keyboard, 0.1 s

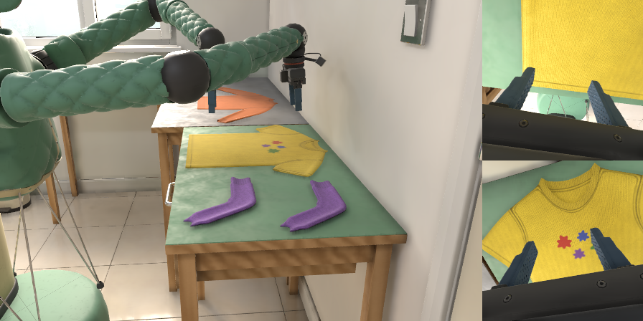R 178 302 1331, 9 100 1, 8 0 -100, 74. L -95 316 1358, 0 100 0, 1 0 -100, 74. Base. Camera 1220, 0 35 94, 100 0 0

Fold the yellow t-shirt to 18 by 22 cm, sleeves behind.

R> d5 f5 w11 l1 x9 L> a9 f4 w2 q1 x9
